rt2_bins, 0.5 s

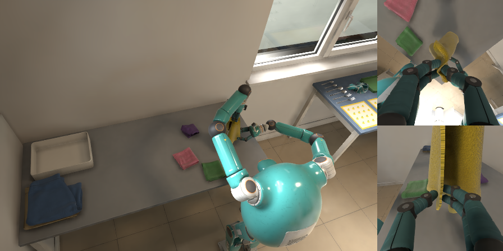R 486 -9 167, 8 94 -32, 100 -9 0, 6, tips 0 -13 146, 12 10 147, -12 10 147. L 503 43 349, 0 1 -100, 68 -73 -1, 0, tips 0 10 145, 12 -6 146, -12 -6 147. Base. Camera -434 759 1567, 60 -26 -76, -32 -95 7

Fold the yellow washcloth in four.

0 128 128 128 128 128 128 255 128 134 127 128 122 127 128 121 127 128 128 128 128 128 128 255 128 128 128 128 128 128 128 128 128 128 128 128
